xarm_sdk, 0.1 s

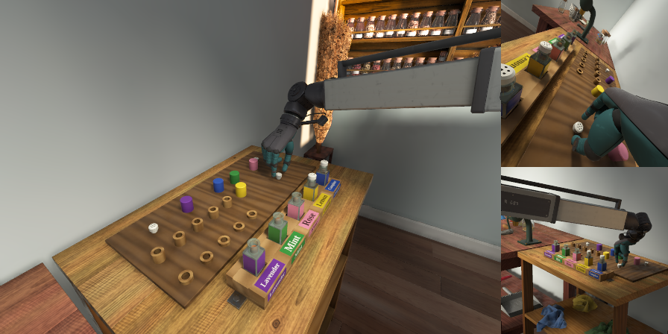R 750 -139 38, 0 0 -100, 28 96 0, 16, tips 15 23 122, 15 72 123, 6 36 86, -9 32 78, -18 32 70. Camera 498 428 367, 47 -75 -46, -85 -52 -2
arm.set_servo_cartesian([750.4, -138.6, 37.8, 180.0, -0.2, 163.8])
arm.set_gripper_position(142)
arm.move_thumb(15.4, 23.4, 122.2)
arm.move_index(15.1, 71.6, 123.0)
arm.move_middle(6.1, 36.3, 86.4)
arm.move_ring(-8.8, 31.9, 78.3)
arm.move_little(-17.7, 32.5, 69.6)

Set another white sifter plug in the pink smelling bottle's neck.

arm.set_servo_cartesian([750.1, -138.5, 28.3, 180.1, -0.2, 163.8])
arm.set_gripper_position(85)
arm.move_thumb(14.9, 27.8, 122.2)
arm.move_index(15.1, 65.8, 123.0)
arm.move_middle(6.1, 36.4, 86.6)
arm.move_ring(-8.8, 31.7, 77.5)
arm.move_little(-17.5, 32.8, 70.4)
